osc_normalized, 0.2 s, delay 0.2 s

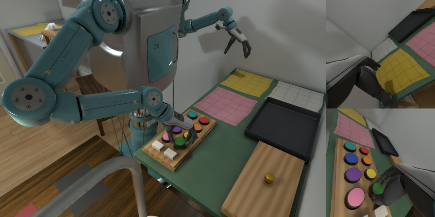R 346 -211 48, 0 0 -100, 83 55 0, 35, tips 15 20 124, 21 70 126, 4 70 125. L 333 460 144, 0 0 -100, -100 0 0, 96, tips 15 12 123, 21 -106 124, 4 -106 125. Base. Camera 554 -647 552, -43 67 -60, 84 54 -1

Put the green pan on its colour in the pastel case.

[0.005, 0.003, -0.016, 0.000, 0.000, 0.000, 0.58, 0.000, 0.000, 0.000, 0.000, 0.000, 0.000, 0.000, 0.000, 0.000, 0.000, 0.000, 0.000, 0.000, 0.000, 0.000, -1.00, 0.000, 0.000, 0.000, 0.000, 0.000, 0.000, 0.000, 0.000, 0.000, 0.000, 0.000, 0.000]
